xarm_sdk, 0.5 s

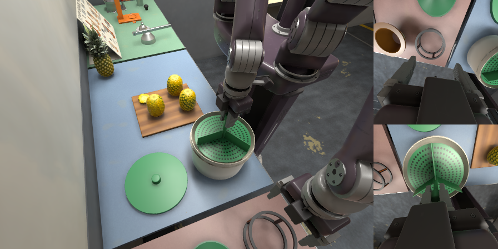R 288 213 1035, -1 0 -100, 2 -100 0, 20. L 302 503 1031, 1 1 -100, 0 -100 -1, 94. Base. Camera 552 494 1496, -25 -55 -80, -91 41 0
right.set_servo_cartesian([288.2, 212.5, 1034.8, 179.8, 0.3, 1.1])
right.set_gripper_position(183)
left.set_servo_cartesian([301.6, 503.5, 1031.0, -179.7, -0.3, 0.0])
left.set_gripper_position(850)
base.move(0.0, 0.0, 0.0)

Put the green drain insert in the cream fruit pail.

right.set_servo_cartesian([288.7, 211.6, 937.6, 180.0, 0.2, 1.1])
right.set_gripper_position(4)
left.set_servo_cartesian([301.6, 502.9, 1031.2, -179.7, -0.3, 0.0])
